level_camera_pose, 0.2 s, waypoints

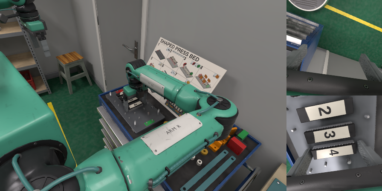R -13 561 591, 0 100 -1, 81 1 58, 95. L -428 318 665, 0 100 0, -73 0 69, 110. Base. Camera 593, 3 64 76, 100 -5 0
R497640398500600499581501558095 L393579416500600500427500569110 B500500500

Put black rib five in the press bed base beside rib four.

R497636397499600499581501558095
